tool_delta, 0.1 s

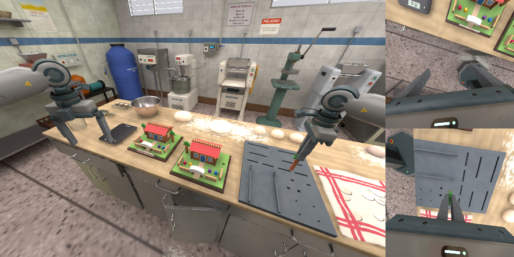R 457 411 379, 0 100 0, 39 0 92, 8. L -410 342 398, 0 100 0, 100 0 9, 128. Base. Camera 594, 0 58 82, 100 0 0

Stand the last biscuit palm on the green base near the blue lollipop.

R572492500500501500498 L500500500500500500500 B500500500
